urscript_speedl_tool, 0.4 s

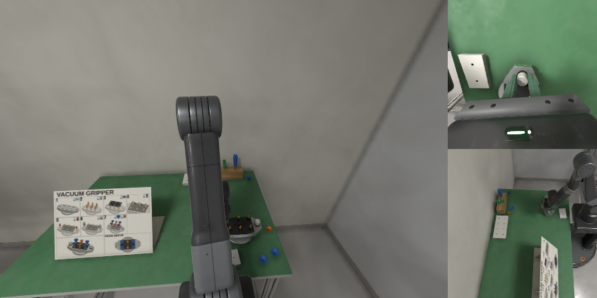R -14 679 463, 0 100 0, -26 0 96, 22. Base. Camera 1601, 0 49 87, 100 0 0

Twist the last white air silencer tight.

speedl(in_tool([0.000, 0.001, -0.002, 0.00, 0.00, 2.09]), a=5)
rq_move(212)
set_base([0.000, 0.000, 0.000])
